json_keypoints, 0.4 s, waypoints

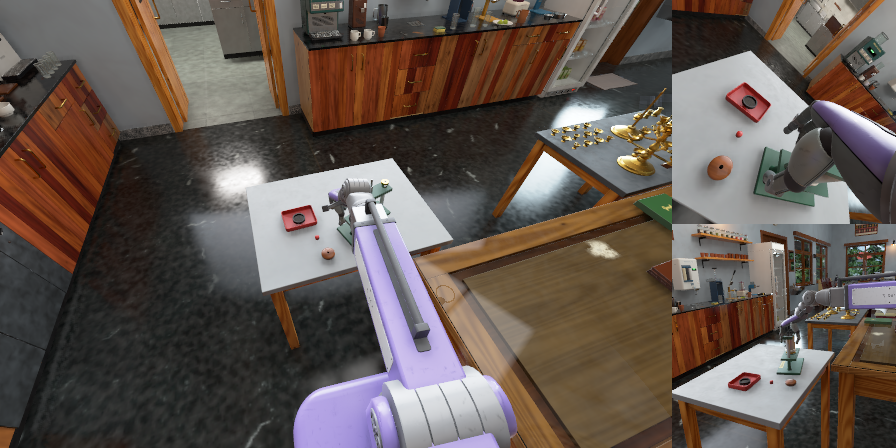R 681 12 209, 1 0 -100, 99 15 1, 39, tips 15 7 122, 15 87 122, 6 36 87, -8 31 79, -18 32 70. Base. Head -12 49. Camera 32 155 920, 64 -14 -75, -21 -98 0
{"arm": {"points": [679.9, 12.4, 329.1, 651.3, 7.6, 208.9, 709.8, 16.6, 209.2], "thumb": [14.9, 7.4, 121.8], "index": [15.0, 87.1, 122.4], "middle": [6.4, 36.1, 86.8], "ring": [-8.5, 31.4, 78.5], "little": [-18.2, 31.9, 70.4]}, "base": [0.0, 0.0, 0.000], "head": [-0.213, 0.855]}

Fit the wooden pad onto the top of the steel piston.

{"arm": {"points": [659.8, 50.1, 217.3, 632.4, 39.9, 97.1, 688.0, 62.0, 97.5], "thumb": [15.3, 7.1, 121.9], "index": [15.0, 87.6, 122.5], "middle": [6.4, 36.0, 86.2], "ring": [-8.5, 31.3, 78.2], "little": [-18.1, 32.1, 70.9]}, "base": [-0.1, 0.0, 0.000]}
